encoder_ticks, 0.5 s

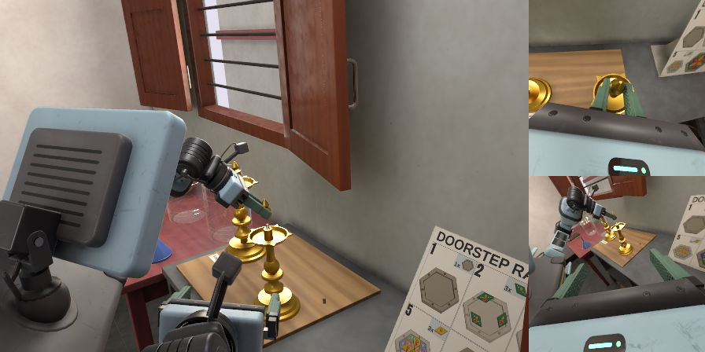R joints 102 36 -24 130 -83 68 18, 405 -57 361, 20 94 -28, 96 -24 -11, 110. L joints 148 81 -80 124 -100 85 45, 501 402 279, 69 5 -72, 7 -100 0, 25. Torso joints 297. Base. Camera 420 -587 718, 9 94 -34, 99 -12 -9
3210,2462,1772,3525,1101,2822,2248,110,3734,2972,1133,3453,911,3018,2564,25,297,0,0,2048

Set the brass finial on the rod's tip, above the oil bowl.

3210,2462,1772,3525,1101,2822,2248,110,3717,2977,1129,3472,894,3006,2584,12,297,0,0,2048
